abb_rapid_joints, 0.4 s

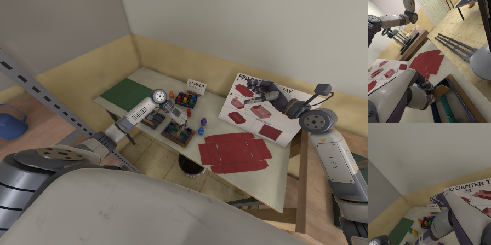R joints 31 40 -27 111 -105 38 -123, 572 -81 346, 3 96 -29, 100 -1 8, 96, tips 15 -12 123, 21 106 124, 4 106 125, -13 107 122, -28 104 102. L joints 22 35 -24 97 81 -85 -76, 471 175 87, 10 -11 -99, 20 98 -9, 0, tips 15 -39 124, 23 -52 126, 6 -52 125, -10 -42 56, -22 -42 51. Torso joints 772. Base. Camera 118 26 673, 54 20 -81, 35 -94 0
T_ROB_R: MoveAbsJ [30.8,40.4,-26.9,111.0,-105.2,37.6,-123.4], vmax, fine, tool0;
T_ROB_R: g_MoveTo 96.0;
T_ROB_R: Set_thumb [14.9,-12.0,123.1];
T_ROB_R: Set_index [21.1,105.6,124.2];
T_ROB_R: Set_middle [3.9,106.3,125.3];
T_ROB_R: Set_ring [-12.6,106.7,121.6];
T_ROB_R: Set_little [-28.1,104.4,102.2];
T_ROB_L: MoveAbsJ [22.1,35.3,-24.3,97.2,80.5,-85.1,-76.2], vmax, fine, tool0;
T_ROB_L: g_MoveTo 0.0;
T_ROB_L: Set_thumb [15.0,-38.5,124.0];
T_ROB_L: Set_index [23.3,-51.7,125.7];
T_ROB_L: Set_middle [6.1,-52.0,124.9];
T_ROB_L: Set_ring [-10.5,-42.2,55.8];
T_ROB_L: Set_little [-22.2,-42.4,50.9];
Set_torso [771.7];
Set_base [0.0,0.0,0.0];

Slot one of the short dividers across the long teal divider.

T_ROB_R: MoveAbsJ [30.8,40.4,-27.0,110.9,-105.2,37.6,-123.4], vmax, fine, tool0;
T_ROB_L: MoveAbsJ [21.6,35.0,-24.7,95.7,80.1,-84.2,-77.7], vmax, fine, tool0;
T_ROB_L: g_MoveTo 0.4;
T_ROB_L: Set_thumb [16.2,-51.3,118.8];
T_ROB_L: Set_index [22.1,-45.3,122.6];
T_ROB_L: Set_middle [6.2,-46.6,122.5];
T_ROB_L: Set_ring [-10.7,-42.5,55.7];
T_ROB_L: Set_little [-21.6,-41.9,51.1];
Set_base [0.0,0.2,0.0];
